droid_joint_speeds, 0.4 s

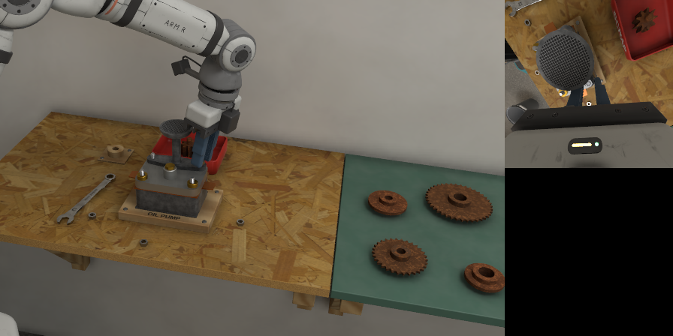R joints 32 26 93 9 69 -116, 520 -251 104, -3 19 -98, 98 -16 -7, 20. Torso joints 358. Camera -359 -632 685, 81 26 -53, 34 -94 6

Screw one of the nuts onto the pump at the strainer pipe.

[0.00, 0.00, 0.00, 0.00, 0.00, -0.85, 0.92, 0.000]
